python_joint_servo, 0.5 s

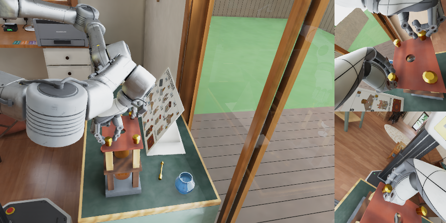R joints 72 49 -76 104 116 -95 -112, 510 -178 288, 0 0 -100, -100 0 0, 22, tips 15 30 134, 26 68 136, 7 68 136, -11 44 71. L joints 68 39 -79 109 54 -49 32, 607 -36 289, 0 0 -100, -50 87 0, 22, tips 15 -30 135, 26 -67 136, 7 -68 136, -11 -43 71. Torso joints 923. Base. Camera 518 -844 866, 23 79 -57, 97 -21 9
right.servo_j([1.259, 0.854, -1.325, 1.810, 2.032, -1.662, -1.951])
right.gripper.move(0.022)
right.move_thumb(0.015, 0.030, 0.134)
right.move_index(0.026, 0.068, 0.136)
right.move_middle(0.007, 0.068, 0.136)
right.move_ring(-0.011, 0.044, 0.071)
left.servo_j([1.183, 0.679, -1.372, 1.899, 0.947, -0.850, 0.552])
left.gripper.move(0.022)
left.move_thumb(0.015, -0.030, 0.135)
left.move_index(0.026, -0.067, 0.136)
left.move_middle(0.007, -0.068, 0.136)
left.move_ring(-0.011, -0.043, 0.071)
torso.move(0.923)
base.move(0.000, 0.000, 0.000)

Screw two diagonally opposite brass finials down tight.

right.servo_j([1.227, 0.895, -1.301, 1.810, 2.059, -1.571, -1.814])
right.gripper.move(0.004)
right.move_thumb(0.017, 0.055, 0.125)
right.move_index(0.023, 0.056, 0.132)
right.move_middle(0.006, 0.057, 0.130)
right.move_ring(-0.011, 0.044, 0.067)
left.servo_j([1.247, 0.685, -1.412, 1.839, 1.202, -0.746, 0.215])
left.gripper.move(0.003)
left.move_thumb(0.018, -0.057, 0.125)
left.move_index(0.024, -0.055, 0.132)
left.move_middle(0.006, -0.056, 0.130)
left.move_ring(-0.011, -0.044, 0.066)
